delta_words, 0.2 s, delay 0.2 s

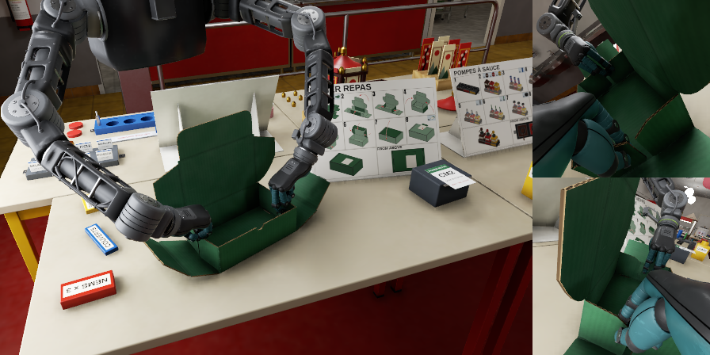R -192 617 771, -7 93 36, 80 -17 58, 0, tips 11 43 123, 18 55 126, 1 54 125, -10 33 78. L 25 625 891, -3 100 -4, 79 4 62, 0, tips 13 -39 124, 23 -50 126, 2 -51 123, -11 -43 56. Base. Camera 1474, -1 51 86, 100 3 0

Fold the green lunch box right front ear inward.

R left 1 down 2 away 1 tipaway 0t500529485i501482493m504486493r500500500 L down 1 open 13t501510501i500487500m498489501r500501502 B500500500
